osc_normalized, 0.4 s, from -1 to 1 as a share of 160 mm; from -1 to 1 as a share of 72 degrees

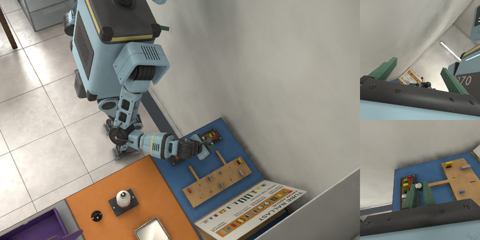R 284 -549 907, 79 12 -61, 15 -99 1, 16. L 253 93 1030, 45 -75 49, -83 -14 54, 110. Base. Camera -294 -1039 2464, 28 37 -88, 92 -38 13

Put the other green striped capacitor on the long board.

[-0.153, 0.276, -0.128, 0.002, -0.001, 0.003, 0.99, 0.000, 0.000, 0.000, 0.000, 0.000, 0.000, -1.00, 0.000, 0.000, 0.000]
